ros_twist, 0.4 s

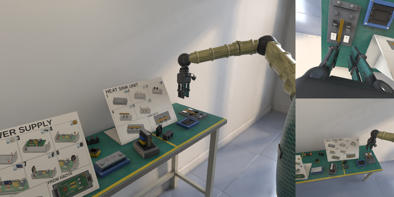R 688 -530 133, -1 0 -100, 50 87 -1, 30. Base. Camera 359 738 566, 40 -85 -33, -91 -42 -2

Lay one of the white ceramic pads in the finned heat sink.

twist: {linear: {x: 0.020, y: -0.002, z: -0.107}, angular: {x: 0.01, y: 0.00, z: 0.20}}
gripper: {position: 0.030}
cmd_vel: {linear: {x: 0.000, y: 0.000}, angular: {z: 0.000}}
